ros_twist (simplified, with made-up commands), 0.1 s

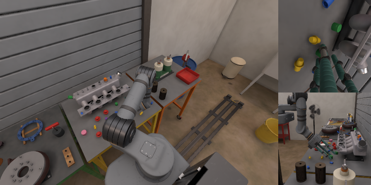R 569 -185 869, 74 0 -67, 33 87 37, 42. Base. Camera 2 121 1716, 52 -40 -76, -61 -79 0

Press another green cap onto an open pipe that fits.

twist: {linear: {x: 0.000, y: 0.000, z: 0.000}, angular: {x: 0.00, y: 0.00, z: 0.00}}
gripper: {position: 0.002}
cmd_vel: {linear: {x: 0.000, y: 0.000}, angular: {z: 0.00}}
